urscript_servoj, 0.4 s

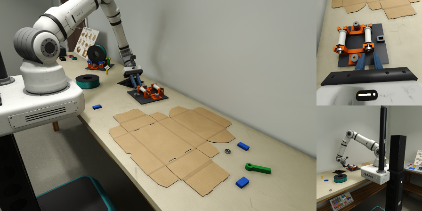R joints -26 57 97 -43 62 155, 539 84 859, -7 -71 -70, -99 10 0, 23. Torso joints 571. Base. Camera -55 -822 1294, 57 68 -46, 78 -62 5
servoj([-0.4565, 0.9861, 1.7001, -0.7553, 1.0902, 2.7115])
rq_move(202)
set_torso([0.571])
set_base([0.000, 0.000, 0.0000])

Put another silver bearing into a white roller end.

servoj([-0.4527, 0.9830, 1.7046, -0.7585, 1.0879, 2.7112])
rq_move(226)
